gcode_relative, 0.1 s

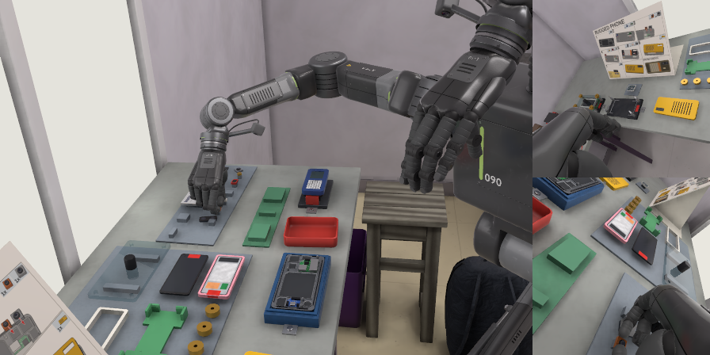R 425 -512 14, 0 0 -100, 72 69 0, 2, tips 17 34 107, 18 58 108, 6 43 74, -10 40 66, -21 39 59. L 397 95 343, 0 0 -100, -100 0 0, 96, tips 15 12 123, 21 -106 124, 4 -106 125, -13 -107 122, -28 -104 102. Base. Camera 915 527 660, -46 -77 -45, -84 54 -7

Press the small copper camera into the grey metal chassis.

T1 G91 G1 X0.0 Y0.0 Z0.0 A0.0 B0.0 C0.0 S0.0
T1 M100 (thumb) 0.0 2.4 -1.2
T1 M100 (index) -0.1 -1.4 -0.4
